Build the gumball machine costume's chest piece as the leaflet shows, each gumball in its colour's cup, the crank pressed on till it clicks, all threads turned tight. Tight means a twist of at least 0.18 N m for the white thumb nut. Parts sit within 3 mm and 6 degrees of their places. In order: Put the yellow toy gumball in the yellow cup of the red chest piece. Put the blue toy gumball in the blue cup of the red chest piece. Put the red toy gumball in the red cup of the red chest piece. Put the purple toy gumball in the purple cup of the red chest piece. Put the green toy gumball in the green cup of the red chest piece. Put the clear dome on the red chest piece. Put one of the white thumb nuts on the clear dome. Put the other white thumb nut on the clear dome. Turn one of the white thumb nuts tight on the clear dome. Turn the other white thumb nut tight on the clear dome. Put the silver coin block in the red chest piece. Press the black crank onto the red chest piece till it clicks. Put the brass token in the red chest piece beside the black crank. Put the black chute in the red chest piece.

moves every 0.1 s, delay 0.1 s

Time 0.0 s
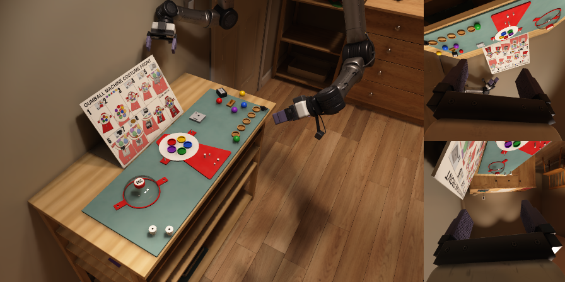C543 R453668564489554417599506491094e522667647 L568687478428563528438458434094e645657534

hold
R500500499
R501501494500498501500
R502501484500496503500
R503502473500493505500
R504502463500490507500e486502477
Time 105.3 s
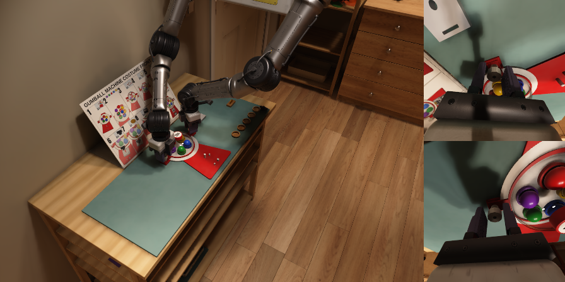C543 R459738478500600499535501594033e456656552 L483738520500600500564500423033e550653493

R499499500500438500500 L500500500500438500500e510510511
R500500500500438500500 L500500500499438500500
R500500500500443500485 L500500500499443500485
R500500500500465500500 L501501500500465500500
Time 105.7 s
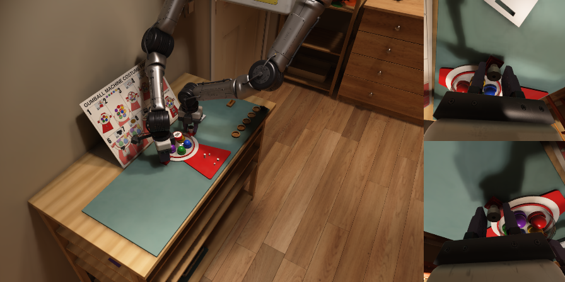C543 R459738478500600499449501586033e452652550 L483738520500600500600500502033e554657499

R500500500500492500500 L500500500500492500500
R500500499500524500500e502502500 L499500499500524500500
R500500500500547500500 L499500500500547500500
R500500500500558499500 L500500500500558500500
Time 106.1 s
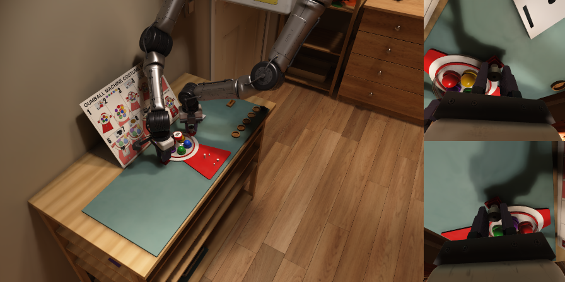C543 R459738479500600499452501587025e453653550 L483738520500600500600500498025e553656497

R500501500500560499493 L501500500500560500500
R500501500500560500500e512507504 L500500500500560500492
R500500500500560500504 L500500500500560500500
R500500500500560500500 L500500500500560500500
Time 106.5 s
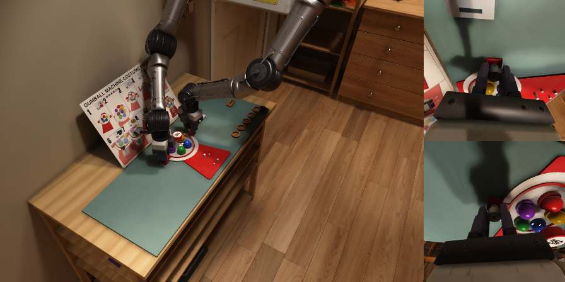C543 R458738479500600499535501594024e458657553 L484738520500600500564500423025e549651492

R500501500500556500510 L500500500500556500510
R500500500500537500509 L500500500500537500508
R501500500500512500500 L500500501500513500500
R500500500500480500500e491496499 L500500501500480500500
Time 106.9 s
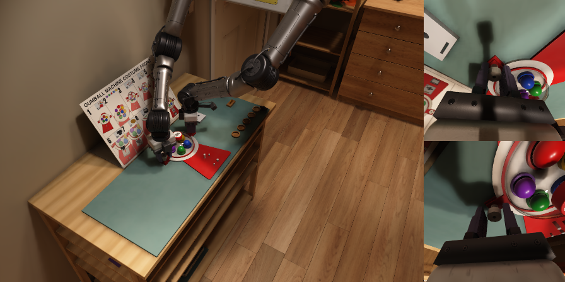C543 R458738479500600500585500553034e462659553 L484738520500600500504500400025e546648490

R500500500500453500500 L500500500500453500500e507508504
R499499500500440500500 L500500499500440500500
R501500500500438500500 L499499500500438500500
R500500500500438500500 L501500501500438500500
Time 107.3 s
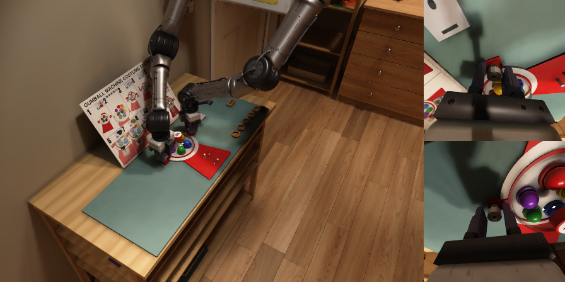C543 R459738478500600500534500594033e456656552 L483738520500600500564500423033e550652493

R500500501500438500500 L501500500500438500500
R499499500500439500500e487489493 L500500499500438500500
R500500500500443500485 L500500500500443500486
R499500499500465500500 L500501501500465500500
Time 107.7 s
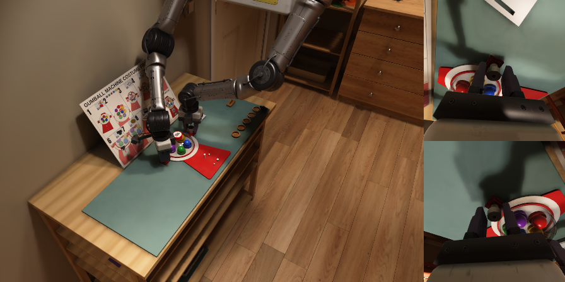C543 R459738479500600499449500586033e451652550 L484738520500600501600500502033e555657499

R500501500501492500500 L500501500499492499500
R501501500501524500500 L499500500499524500500
R501500500500547500500 L499500500500547500500
R501500500499558500500 L501500500500558500500
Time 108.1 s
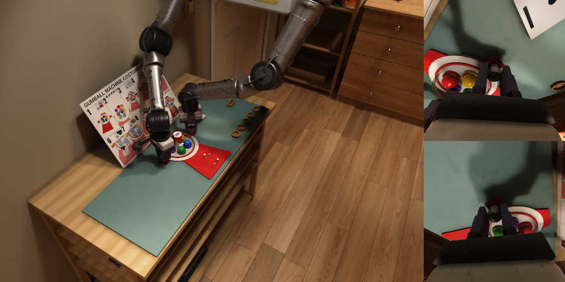C543 R458738479500600500452500588025e453653550 L483739520500600500600500498025e553656498

R501500500500560500492e509508505 L500500500500560500492
R500500500500560499500 L500500500500560500500
R500500500499560500500 L500500499500560500500e487486488
R500500500499560500500 L500500500500560500500
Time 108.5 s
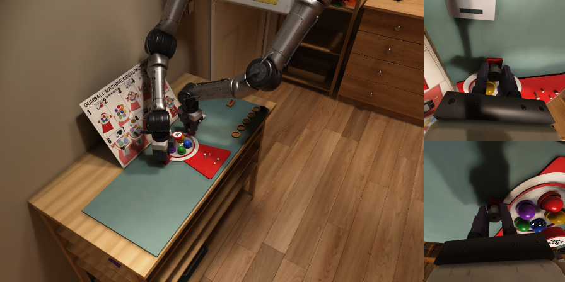C543 R458738479500600500535500594025e458657552 L484739520500600500564500423025e549651492

R500500499499556500510 L500500500500556500510
R500500499500537500508 L500500500500537500508
R500500499499512500500 L500500500500513500500
R500500499499480500500e492496499 L500499500500480500500
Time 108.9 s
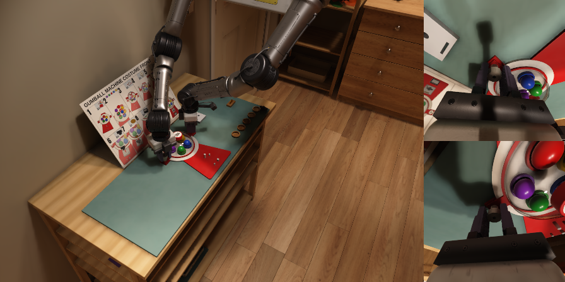C543 R459738479500600500585500553026e462659553 L483739520500600500504500400026e545648490

R500500501500453500500 L500499500500453500500
R499500500500441500500 L500500500500440500500
R500500500500438500500 L500501500500438500500
R500500500500438500500e486491495 L500500500499438500500
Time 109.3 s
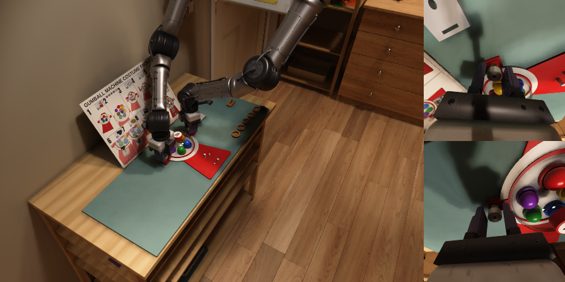C543 R459739478500600499535501594033e457656552 L483738520500600500564500423033e550653494

R500500501500438500500 L500500500499438500500
R500500500500438500500 L500500500500438500500
R500500500500443500485 L501501500500443500485e509509511
R500500499500465500500 L501501500500465500500
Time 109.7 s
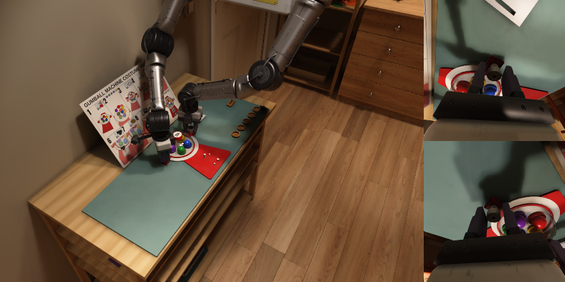C543 R459739479500600499449501586033e452652550 L484738520500600501600500502033e554657499

hold
hold
hold
L499500501500501500500
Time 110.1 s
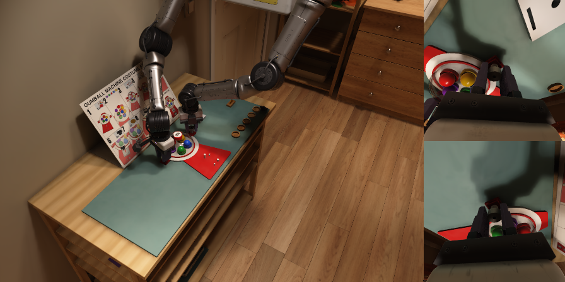C543 R459739479501600500432501574025e452652549 L484739520500600500598500522025e555658499

hold
R500500500500501500493 L500500500500500500492
R500500501500501500504 L500500500
hold
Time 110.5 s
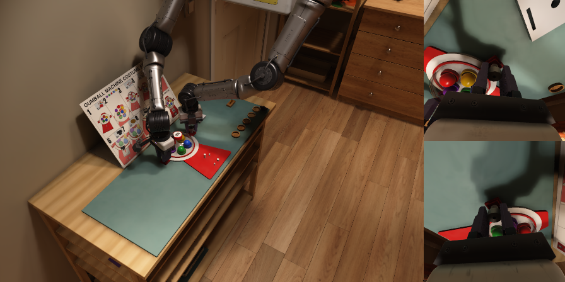C543 R459739478501600500433501574024e452652550 L484739520500600500598500521025e555658499

hold
R500500500500524500500 L500500500500525500500
R500500500500548500500e506505503 L500500500500549500500
R500500500500559499500 L500500500500559500500
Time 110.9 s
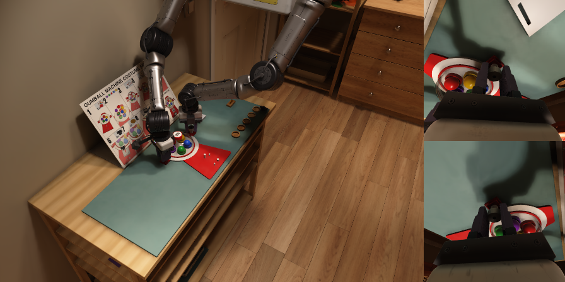C543 R458739479500600500461501592024e453653550 L484739520500600500599500487025e553656497

R501500500500559499500 L500500500500559500500
R501500499500560499500 L500500500500560500500
R500500499500560499500e511507504 L500500500500560501500
R500500499500560499500 L500500500500560501500
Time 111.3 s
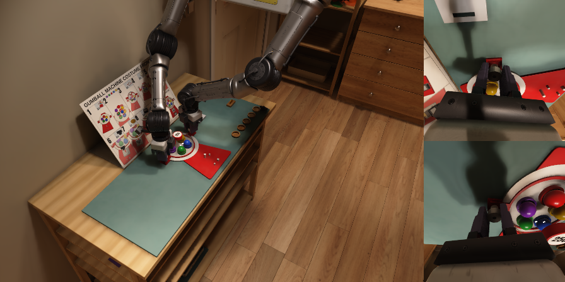C543 R459739479501600500545500589024e458657552 L484739520500600500555500416025e548651492

R500500499500556500510 L500500500500556500510
R500500499500537500509 L500500501500537500508
R500500499500512500500 L500500501500512500500
R500499499500479500500 L500499501500480500500
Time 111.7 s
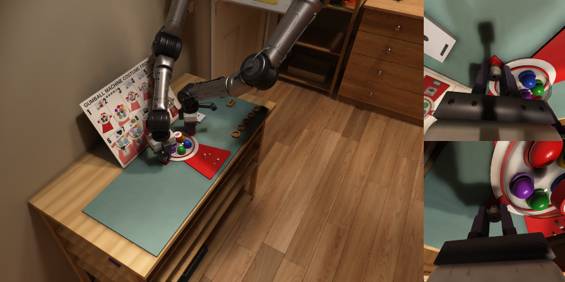C543 R459739479500600499584500554029e462659553 L483739520500600500504500400026e545648491

R500499500500453500500e486492496 L500499500500453500500
R499500501500441500500 L501500499500440500500
R499500500500438500500 L500500499500438500500
R500500500500438500500 L500500500500438500500e510511509
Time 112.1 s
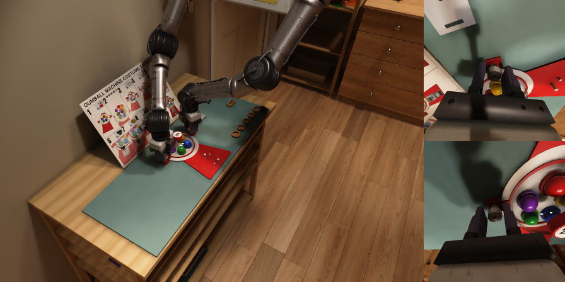C543 R458738478501600500524500597033e456656552 L484738520500600500572500431033e550653494

R500500501500438500500 L500500500499438500500
R499499500500438500500 L500500500499439500500
R500500500500443500485e490490493 L500500500500443500485
R501500500500465500500 L500500500500464500500
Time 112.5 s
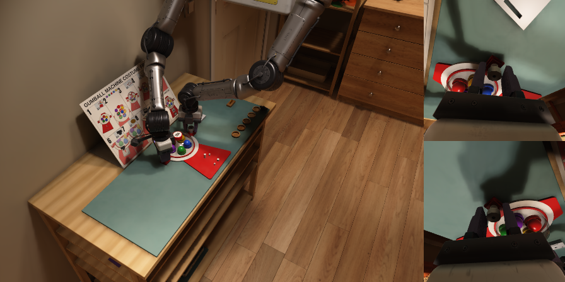C543 R459738479501600500440500580033e452652549 L484738520500600500599500511033e554657499

R500500500500492500500 L500500500500492500500
R500501500500524500500 L500500500500524500500
R500501500500547500500 L500500500500548500500
R501501501501558500500 L500501500500558500500
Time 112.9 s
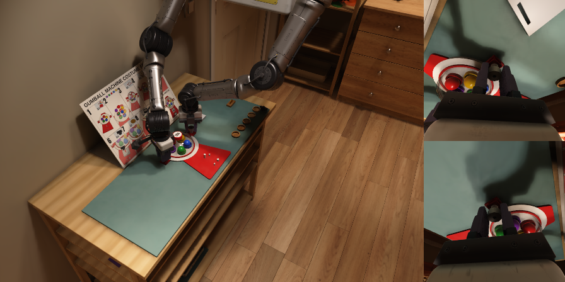C543 R458738479500600500461500592025e453653550 L484738520500600500599500487024e553656497

R501501500500560500500e510508504 L500501500500560500493
R501501500500560500492 L500501500500560500500
R501501500500560500500 L500501500500560501500
R501501500500560500500 L501501500500560501500
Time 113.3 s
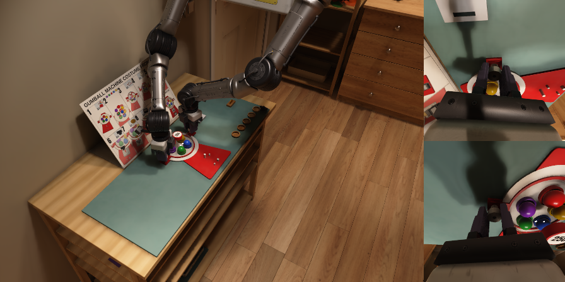C543 R458738479500600500545500589025e458656552 L483738520500600500555500416024e549651492

R500501500500556500510e512507503 L501501500500556500510e488487491
R500500499500538500508 L501500500500538500509
R500500499500513500500 L501500500500512500500
R500500499500480500500 L500500500500479500500
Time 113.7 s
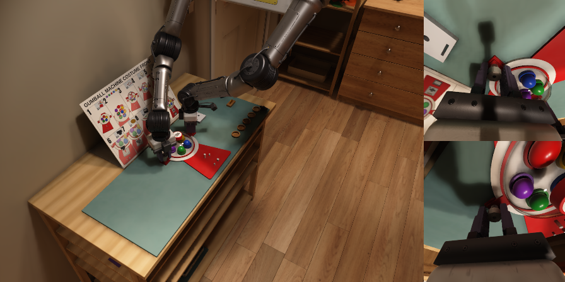C543 R459738479500600500584500553026e461658553 L484739520500600500504500400034e545648490

R500500500500453500500 L499500500500453500500
R499500500500440500500 L500500500500441500500
R500500500500438500500e485490495 L500500500500439500500
R500500500500438500500 L500500500500438500500
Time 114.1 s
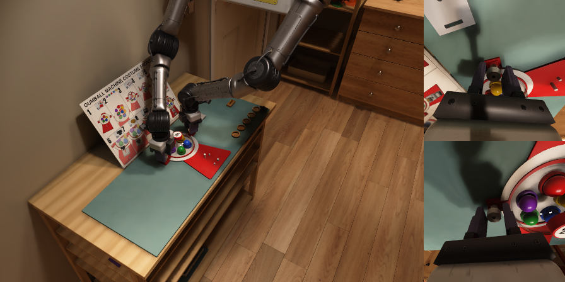C543 R459739478500600500524500597033e456656552 L484738520500600500572500430033e550652493

R499499501500438500500 L500500500500438500500
R501500500500438499500 L500500500500438500500
R500500500501443500485 L500500500499442500485
R500500500500465500500 L500500500499465500500
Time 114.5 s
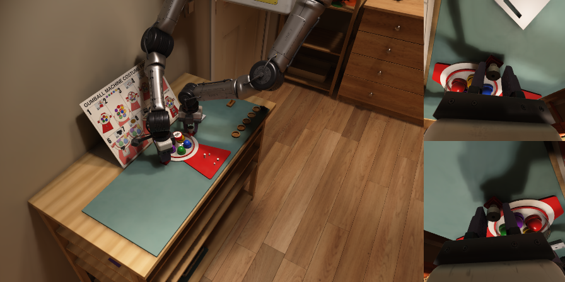C543 R459738479500600500441500580033e452652550 L484738520500600500599500511033e555658499

R500500500500492500500e497497498 L500500501500493500500
R500501500500524500500 L500500500500524500500
R499500499500547500500 L499500500500547500500e489489487
R500500499500558500500 L500501500500558500500
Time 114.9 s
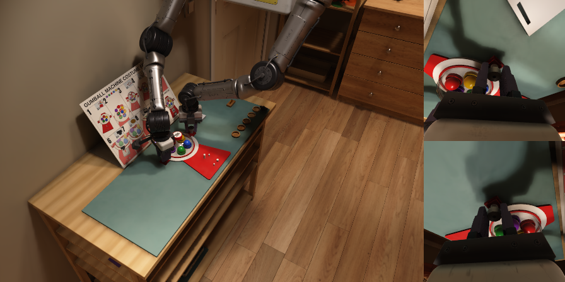C543 R459739479500600500460500592025e453653550 L484738520500600500599500487024e553656497

R500500500500560500492 L500501500500560500500
R500500500500560500500e509508505 L500501500500560500493
R500500500500560500500 L500501500500560500504
R500500500500560500500 L500501501500560500500
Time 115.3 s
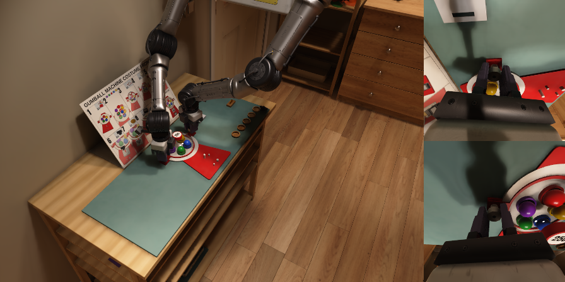C543 R459739478500600500545500589025e457656552 L484739520500600500554500416024e548651492

R500500501500556500500 L500501501500556500500
R500500501500538500500 L499500501500538500500
R501500500500517500510 L499500501500517500510
R502500500500505500508 L499500501500506500509
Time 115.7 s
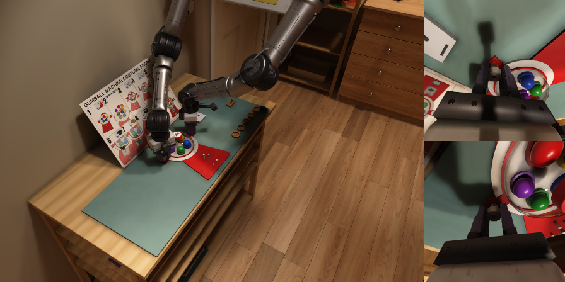C543 R458739479500600500585500553025e462659553 L483739520500600500503500400033e545648490

hold
hold
hold
hold
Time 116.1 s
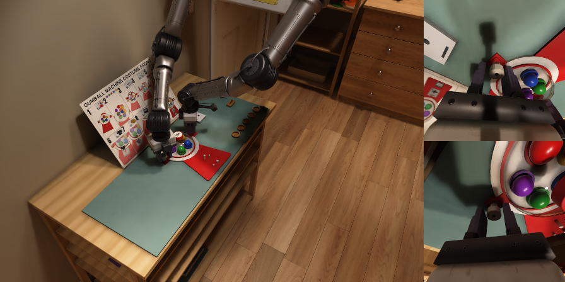C543 R459738479500600500586500551033e462659553 L484739520500600500501500400034e545648490

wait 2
R500500500500476500500e491495498 L502500499500481500500
R500500500500453499500 L503500499500462500500
R499500500500443499500 L503500499500454500500
R500500500500442500500 L502500499500454500500
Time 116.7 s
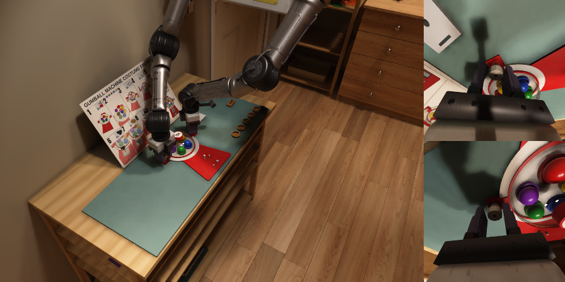C543 R459739479501600500547499588033e458657552 L484738520500600500543500410034e549651491

R499500500500441500500 L502500499500454500500
R500500500500441500500e487490494 L501500499500453500500e509508506
R500500500500441500500 L501500500500453500500
R499499500500445500500 L500500500499456500500
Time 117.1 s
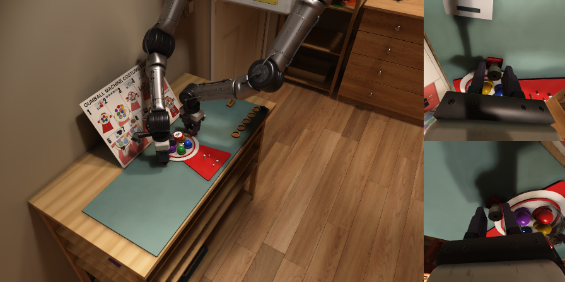C543 R458739479500600500465500594033e453653550 L485738519500600500590500456034e553654493

R500500500500463499500 L501501500499470500500
R500500500500482500485 L501501500500485500485
hold
R497502504499495499500
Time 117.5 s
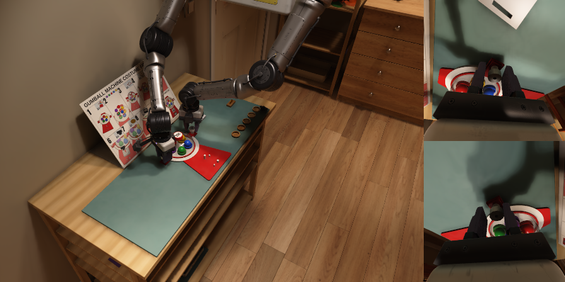C543 R459738478499600502437498578031e453651548 L485738521501600498598499482034e553656497

hold
hold
hold
R497502504498496499493
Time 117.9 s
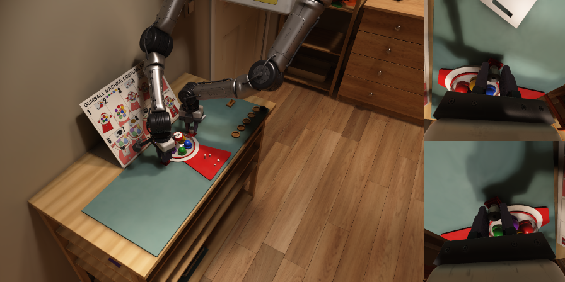C543 R459738478499600502437498578024e453651547 L485738521501600498598499481024e553656497

L502501495502497502493
R497502504498496499504 L502501495502497502504
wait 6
R497502504498495499510
R497502504498495499509
hold
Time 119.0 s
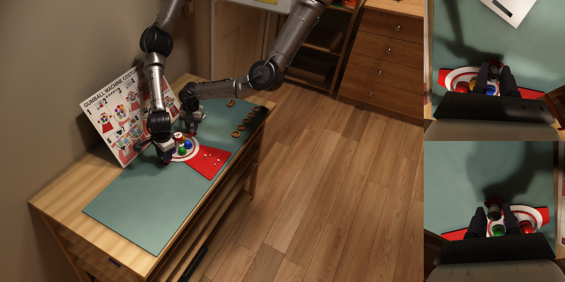C543 R459738478499600503437497578034e453651547 L485738521501600498598499481024e553656496

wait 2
R497502504498492498500
R497502504498490498500
R496502504498489499500
R496502504497490499485
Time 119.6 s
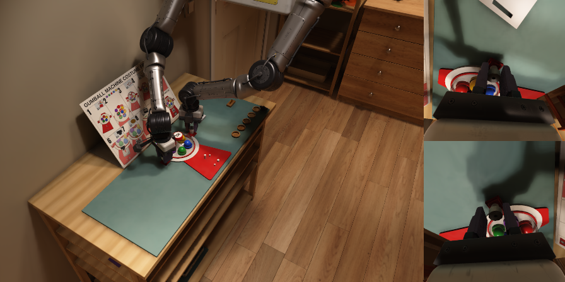C543 R459738478499600503434497575033e453651547 L484738521501600498598499481024e553656497

L503502494
hold
hold
R495502504496493498493
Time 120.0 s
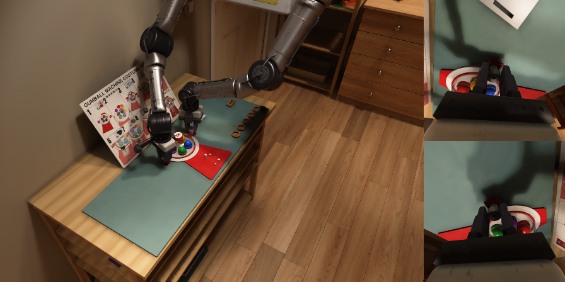C543 R460738478499600504433496574024e453651546 L484738521501600497598499481024e553656497

R495502504496493498504
hold
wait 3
R496503504496513499500 L504501494504514500500
R495503504496533500500 L504502494504531499500
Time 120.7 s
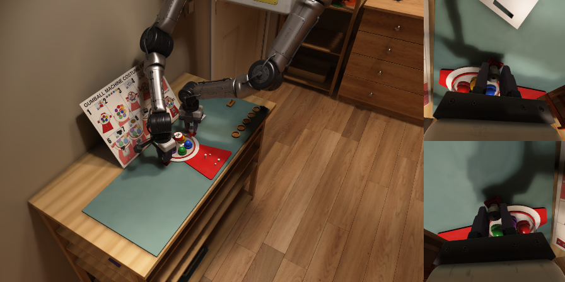C543 R459738478499600504434496575024e453651547 L484738521501600497598499480024e553656496

R500503503496545502500e502508512 L501502497504542499500
R502502503498550502500 L500502500501545499500
R501502502499552502500 L499501500500546498490
R500502501500553502490 L499501501500546498500
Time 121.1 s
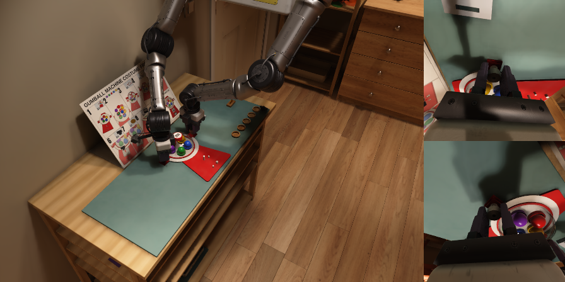C543 R458738478498600500490500600026e455655551 L486738519501600499572499431025e550652492

R501502501500552502500 L499501500501545498500
R501502501499548501500e511505502 L500500501501543498500
R502501501499534501500 L499500502500530499500
R502501502500518500500 L499500503500516500500
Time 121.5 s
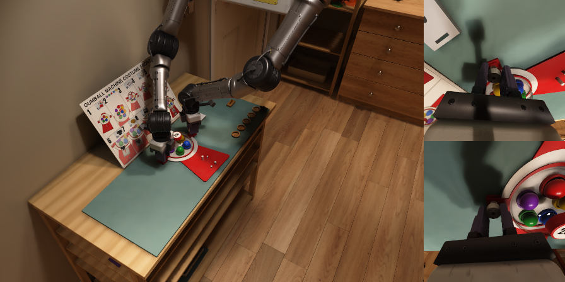C543 R458738478495600502554501584025e459657551 L486739519503600499522498403025e547649490

L499500503500507500500
hold
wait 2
R502501500
hold
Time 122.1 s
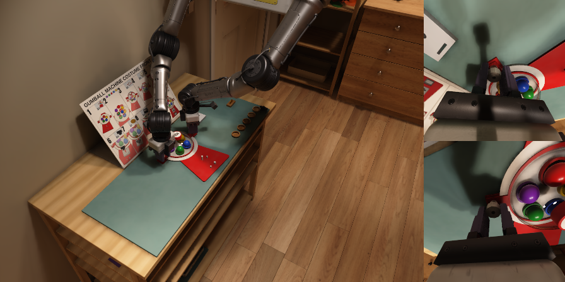C543 R458738479495600502561501580025e459657551 L485739519503600499516498401025e547649490

hold
R500500501500500500500 L500500501500500500500
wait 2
R500500500
R500500500500500500510 L500500500500500500510
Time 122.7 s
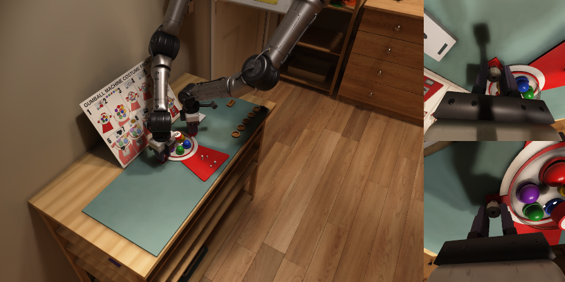C543 R458738479495600502560501580025e459657552 L485739519503600499516498401025e547649490

R501501499500499500500 L500500500500499500500
R501501499500498500500 L499500500500498500500
R501501499500498499500 L499500500499498500500
hold
hold
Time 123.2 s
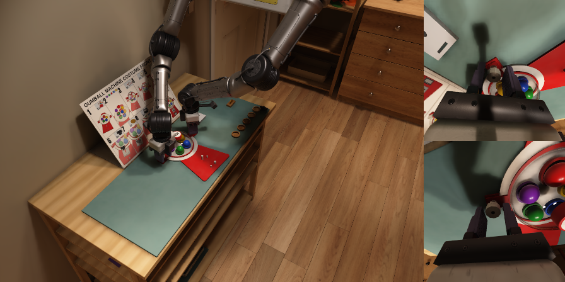C543 R458739479496600502559500581035e459657551 L485739519503600498518498402035e546649491

R501500500
hold
hold
hold
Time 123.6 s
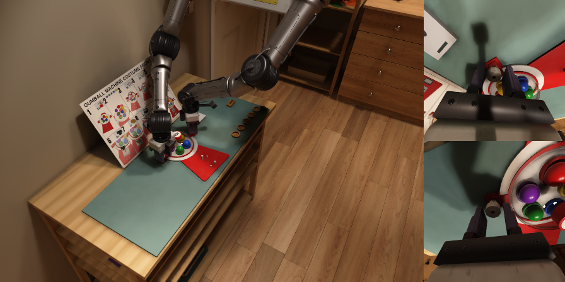C543 R458739479496600502559500581035e459657551 L485739519503600498518497402035e546649491

R500493499499500501500 L500494500500499500500
R500485497498500501500 L500487501500498500500
R498472491495500501500 L500480502501493502500
R497461484492499501500 L500478505501487503500
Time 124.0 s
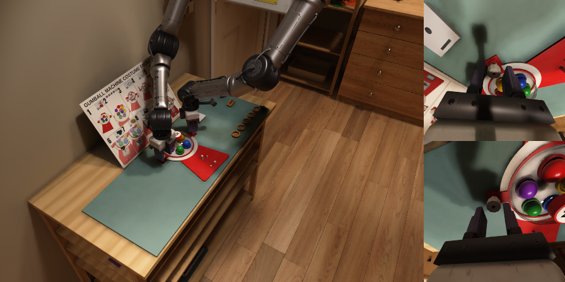C543 R458732477495600499559504581035e457657554 L485734520502600499522498403035e548648487

R496452476488499502500 L502482507501479504500
R495449470486500502500e484492501 L502489511502472505500
R494448468487500502500e485489494 L504496512503468506500
R494447467489500502500e488487488 L503498513503467506531
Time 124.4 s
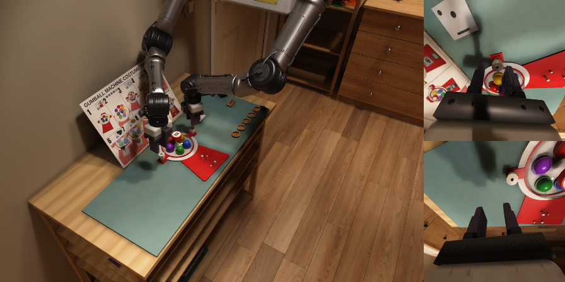C543 R456711466492598481558520579035e450654555 L486728524495600501556504417035e554651486

R495446468492500501500 L503499513504466505500
R495447468495500501500 L503500513505466504500
R495447468497500501500 L504501513506466503500
R495447468497500500500e495478472 L504501513506466502500
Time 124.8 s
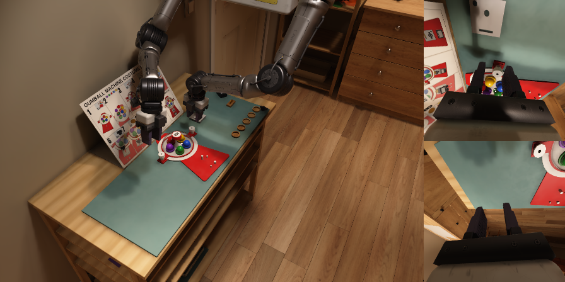C543 R454689452490596472557528577035e448647546 L488728529488599504588513455043e562657490

R494448469497500500500e494476472 L503501513506466502500
R494448470496500501500 L503502513507466502500
R496449470495499501500 L504503512507467501500
R496453472494500501500 L504503513508467500500
